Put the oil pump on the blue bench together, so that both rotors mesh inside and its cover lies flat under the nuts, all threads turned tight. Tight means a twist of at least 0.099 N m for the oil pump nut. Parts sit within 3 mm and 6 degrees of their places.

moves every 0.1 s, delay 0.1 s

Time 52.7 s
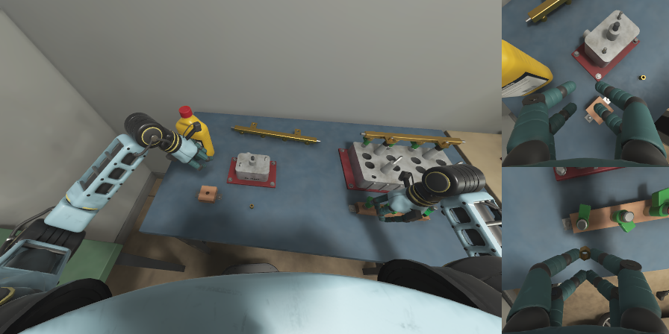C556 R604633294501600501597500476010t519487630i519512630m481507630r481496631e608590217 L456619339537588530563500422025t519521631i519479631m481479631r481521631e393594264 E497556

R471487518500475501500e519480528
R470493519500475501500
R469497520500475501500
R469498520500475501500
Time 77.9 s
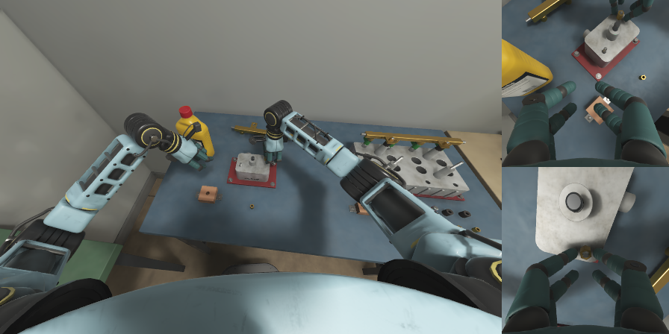C556 R519641356500600500486500599020t519482631i519518631m481518631r481482631e567588295 L456619339537588530563500422025t519521631i519479631m481479631r481521631e393594263 E497556

R500500501500487500500
R500500502500481499500
R500500502500479499500
R499500502500478500500
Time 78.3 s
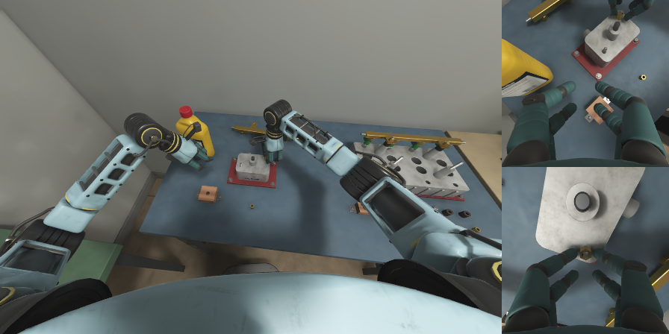C556 R519641356500600500471500596020t519482631i519518631m481518631r481482631e567587296 L456619339537588530563500422025t519521631i519479631m481479631r481521631e393594263 E497556

R499500503500477500500
R499500503500477500500t499499501
R499499502500476500500i500500501
R499500502500477500500
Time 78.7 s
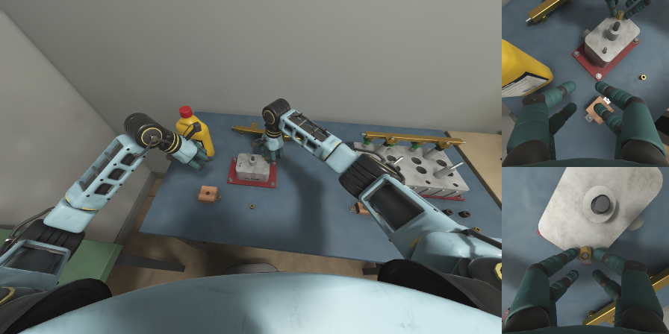C556 R518641358500600500446500584021t518482631i519518631m481518631r481482631e565586297 L456619339537588530563500422025t519521631i519479631m481479631r481521631e393594263 E497556

R498500502500477500500
R498500502500477500500
R498500501500477500500e497493504
R498500501500477500500i500500499
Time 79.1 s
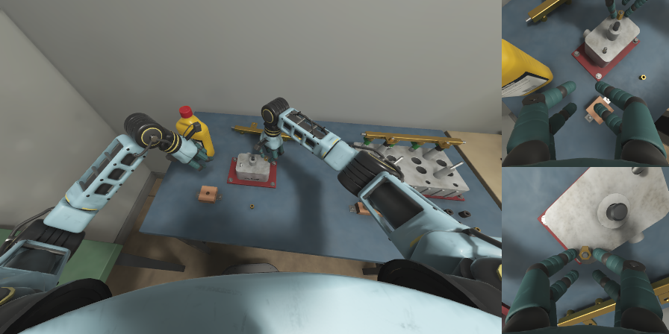C556 R517641359500600500425501567020t518481632i519518631m481518631r481482631e564584298 L456619339537588530563500422025t519521631i519479631m481479631r481521631e393594263 E497556

R498500501500477500500
R498500501501476500500t501500499
R497500500500477500500i500501500
R497500500500479500500
